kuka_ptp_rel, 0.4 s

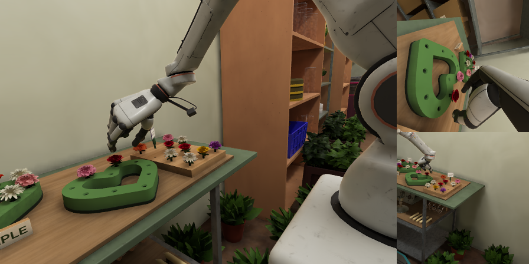R joints 10 27 104 -92 -53 29, 728 49 123, 61 1 -79, 3 100 4, 35, tips 21 27 176, 21 105 178, 9 61 105, -14 58 93, -30 57 83. Torso joints 516. Base. Camera 91 404 318, 64 -73 -24, -76 -65 -6

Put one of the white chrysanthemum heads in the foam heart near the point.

PTP_REL {A1 6.63, A2 -5.91, A3 8.30, A4 -0.63, A5 2.11, A6 -2.03}
GRIP(35.0)
SET_little({little_x -0.3, little_y -1.2, little_z 1.0})
